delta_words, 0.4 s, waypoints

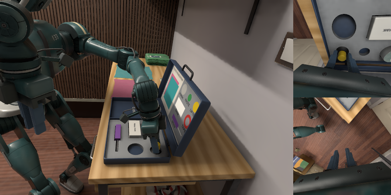R -221 256 312, -1 100 0, 87 1 -49, 22. L 71 434 463, 26 97 -5, 16 1 99, 30. Base. Camera 474, 4 47 88, 100 -8 0

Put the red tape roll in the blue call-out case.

R up 1 L left 20 up 30 away 20 open 40 B500500500
